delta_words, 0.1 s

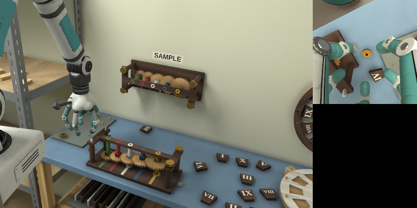R -251 561 944, 0 100 0, 19 0 98, 69, tips 0 -42 146, 40 -13 146, 25 34 147, -25 35 147, -41 -14 146. Base. Camera 688, 3 43 90, 100 -6 0

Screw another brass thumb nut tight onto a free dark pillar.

R left 10 down 21 away 6 cw 8t500500500i500500500m500500500r500500500l501500500 B500500500
